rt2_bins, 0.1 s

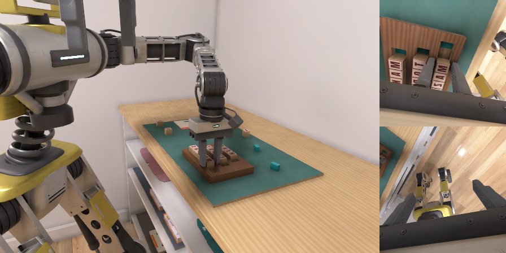R 301 -163 361, 0 0 -100, 0 -100 0, 110. L 396 143 46, 0 0 -100, -77 -63 0, 32. Base. Camera 499 -483 365, -24 91 -33, 97 26 2

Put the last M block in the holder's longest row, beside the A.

0 128 128 128 128 128 128 0 128 128 128 128 128 128 167 128 128 128
